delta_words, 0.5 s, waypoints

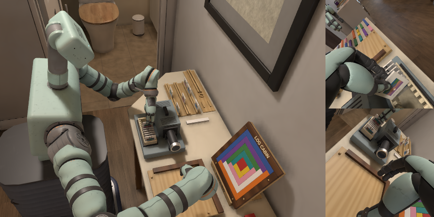R 115 841 478, 0 100 0, -9 0 100, 68, tips 13 -1 104, 18 80 105, 4 79 105. L -25 894 813, -9 99 -9, -25 7 97, 0, tips 13 -34 105, 18 -46 106, 3 -45 106. Base. Camera 1013, 3 71 71, 100 -5 0

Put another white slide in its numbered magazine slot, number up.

R right 0 open 1t500499501i500500500 L down 5 cw 4 tipleft 1t501489497i499506498m501505498 B500500500
